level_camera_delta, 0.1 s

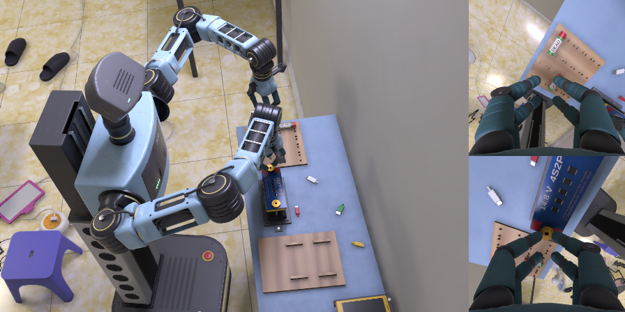R -17 1298 954, -4 100 7, -89 0 -46, 13, tips 19 -14 131, 19 15 131, -19 14 131, -19 -14 131. L -18 1260 1146, 0 100 -1, 62 -1 -79, 17, tips 19 17 131, 19 -17 131, -19 -17 130, -19 17 131. Base. Camera 1411, -7 80 60, 100 9 0

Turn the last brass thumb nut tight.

R492500491501419500499t500499500i500500500m500500500r500500500 L500500500500500500499t500500500i500499500m500500500r500499500 B500500500
